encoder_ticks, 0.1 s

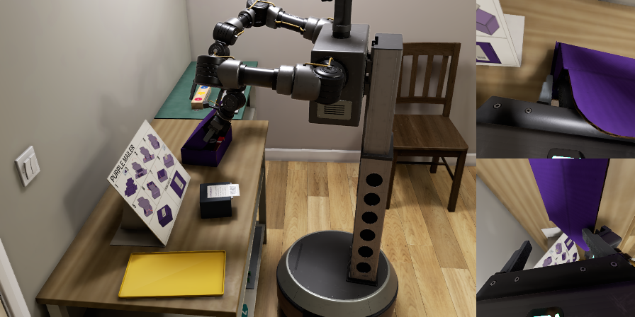R joints 105 12 -104 94 -54 1 80, 588 15 255, 26 38 -89, -96 -2 -29, 100. L joints 98 9 -119 112 -71 -38 14, 553 101 134, 58 2 -81, 0 -100 -2, 13. Torso joints 749. Base. Camera -65 1679 1015, 26 -82 -50, -96 -27 -5
3244,2190,868,3114,1435,2065,2956,100,3159,2147,700,3326,1239,1619,2208,13,749,0,0,2048

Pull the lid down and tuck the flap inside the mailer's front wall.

3245,2190,869,3116,1434,2063,2958,100,3220,2140,670,3419,1240,1621,2285,13,748,0,0,2048
